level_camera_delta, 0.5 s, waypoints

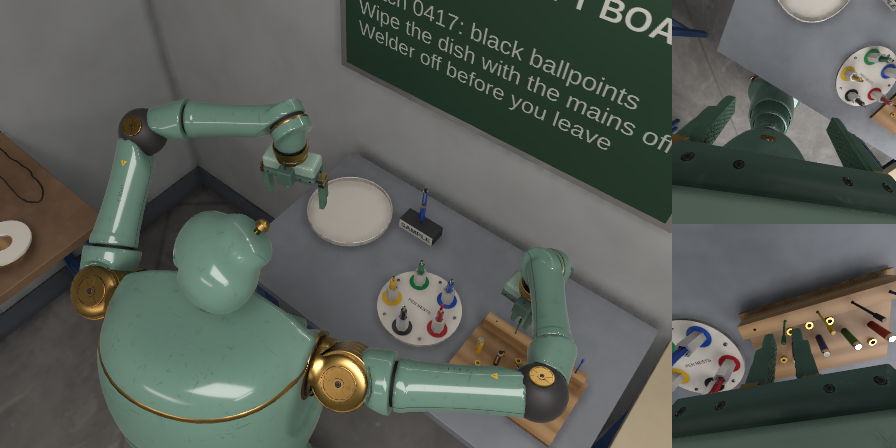R 380 1193 644, 0 100 0, 72 0 -70, 20. L -111 965 825, 0 100 0, 93 0 -36, 110. Base. Camera 2166, -2 79 61, 100 3 0

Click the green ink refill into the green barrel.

R500501500500500500481 L500500500 B500500500
